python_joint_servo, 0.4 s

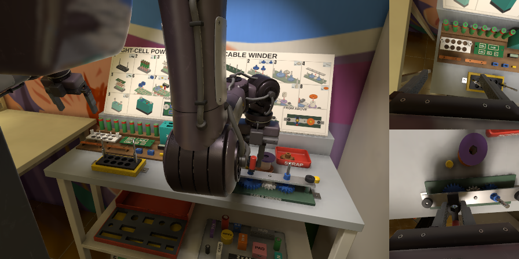R joints -12 5 7 105 56 -97 120, 351 -349 88, 0 0 -100, -4 -100 0, 26. L joints -20 1 -2 127 0 -87 1, 409 218 184, 34 0 -94, 0 -100 0, 110. Torso joints 881. Base. Camera -238 -291 457, 89 16 -43, 19 -98 1
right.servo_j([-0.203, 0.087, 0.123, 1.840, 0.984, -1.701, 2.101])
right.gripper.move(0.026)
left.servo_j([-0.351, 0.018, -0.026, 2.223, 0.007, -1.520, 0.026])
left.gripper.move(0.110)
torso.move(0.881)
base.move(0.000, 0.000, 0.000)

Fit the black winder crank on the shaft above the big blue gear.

right.servo_j([-0.183, 0.026, 0.163, 1.788, 0.978, -1.635, 2.060])
right.gripper.move(0.000)
